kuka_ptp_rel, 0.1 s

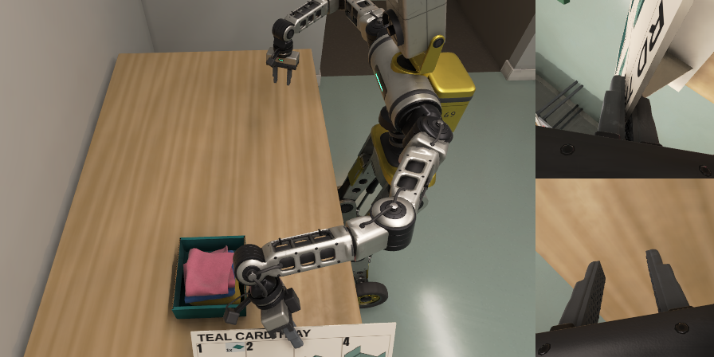R joints 70 81 -78 121 84 -85 -29, 345 -345 168, -1 0 -100, 93 -36 -1, 40. L joints 103 60 -111 53 69 -107 -7, 409 626 273, -41 46 -79, -2 -87 -50, 3. Torso joints 468. Base. Camera 484 865 1128, -4 -61 -79, -100 7 0

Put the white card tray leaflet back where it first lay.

R: PTP_REL {A1 -0.21, A2 0.01, A3 0.29, A4 0.03, A5 0.01, A6 -0.08, A7 0.01}
L: GRIP(0.0)
